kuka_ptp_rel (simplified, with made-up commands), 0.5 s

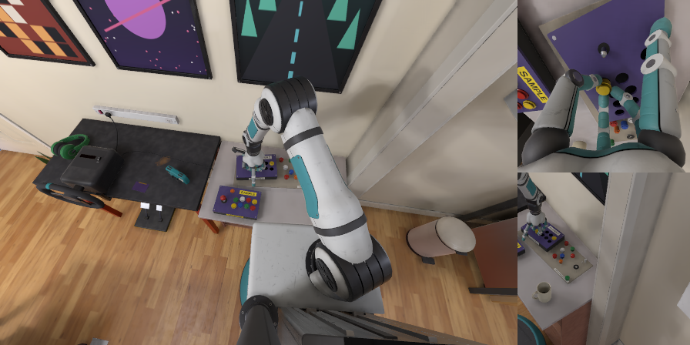R joints -27 58 96 0 26 97, 534 246 65, 0 0 -100, 35 -94 0, 21, tips 0 -18 146, 95 -31 143, 11 15 146, -11 15 146, -89 -29 145. Torso joints 696. Camera 8 193 970, 48 3 -87, 6 -100 0

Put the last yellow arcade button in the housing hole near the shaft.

PTP_REL {A1 0.02, A2 0.59, A3 -0.29, A4 0.00, A5 -0.31, A6 -0.02}
GRIP(27.0)
SET_thumb({thumb_x 0.0, thumb_y -8.6, thumb_z 2.9})
SET_index({index_x -1.5, index_y 1.0, index_z 1.5})
SET_middle({middle_x 4.2, middle_y 6.6, middle_z 2.3})
SET_ring({ring_x -4.4, ring_y 6.9, ring_z 2.5})
SET_little({little_x -1.7, little_y -1.1, little_z -0.2})
